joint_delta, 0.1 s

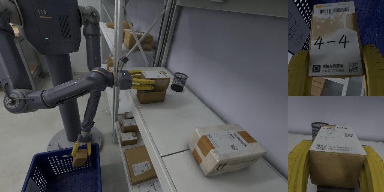R joints 45 8 -46 93 -133 34 -23, 686 171 1102, 48 88 -3, 88 -48 0, 78. L joints 22 -6 -102 24 86 12 -8, 393 -109 391, 41 -53 -75, 45 83 -34, 87. Camera 1019 -312 1395, -48 67 -56, 74 66 15

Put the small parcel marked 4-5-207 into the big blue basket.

R500500500500499501501495 L500501500501500501500522
